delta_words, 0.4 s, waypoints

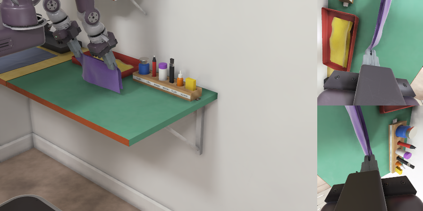R -170 643 1641, 30 92 25, 63 -39 67, 4. L -313 644 1769, 37 92 11, -57 31 -76, 3. Base. Camera 767, 0 44 90, 100 0 0

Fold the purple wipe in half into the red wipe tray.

R left 23 up 15 away 72 tipaway 10 ccw 4 tipright 9 open 2 L left 23 up 14 away 70 tipaway 11 ccw 5 tipright 9 close 3 B500500500
